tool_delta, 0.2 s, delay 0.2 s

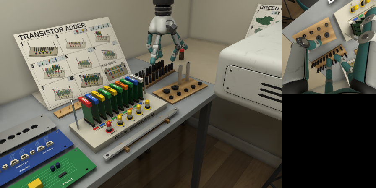R 73 283 777, 0 100 -5, -77 3 64, 44, tips 0 -45 147, 113 -36 129, 13 18 146, -14 19 146, -113 -36 129. Base. Camera 441, -2 50 86, 100 4 0

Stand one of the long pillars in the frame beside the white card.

R418469521497496493489t500519500i499499500m500500500r500500500l499500500 B500500500
